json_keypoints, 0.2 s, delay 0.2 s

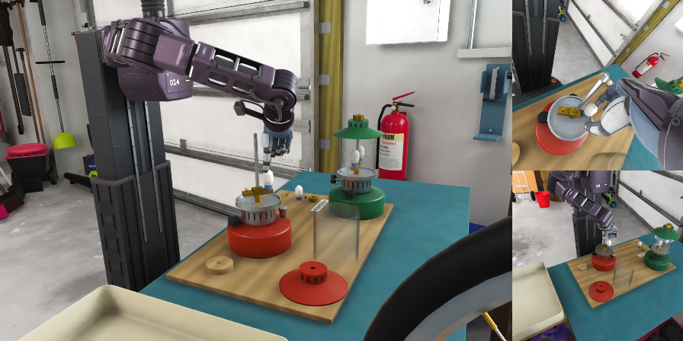R 472 -163 1037, -15 -8 -99, -35 94 -2, 20, tips 13 17 105, 12 64 106, 5 36 62, -8 34 56, -17 33 50. Base. Camera 866 -955 1281, -45 85 -28, 89 46 -4
{"arm": {"points": [489.8, -153.7, 1155.8, 479.2, -181.8, 1037.9, 465.2, -144.1, 1037.0], "thumb": [12.8, 17.2, 104.6], "index": [12.2, 63.7, 106.3], "middle": [5.4, 36.3, 62.3], "ring": [-7.9, 34.2, 55.5], "little": [-17.5, 32.9, 49.8]}, "base": [0.0, 0.0, 0.000]}

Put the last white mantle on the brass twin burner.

{"arm": {"points": [490.7, -154.1, 1166.6, 478.4, -182.5, 1049.0, 465.8, -144.7, 1048.0], "thumb": [13.1, 16.4, 104.6], "index": [12.6, 62.2, 105.1], "middle": [5.4, 36.9, 61.7], "ring": [-7.9, 34.2, 55.6], "little": [-17.3, 32.9, 49.9]}, "base": [0.0, 0.2, 0.000]}
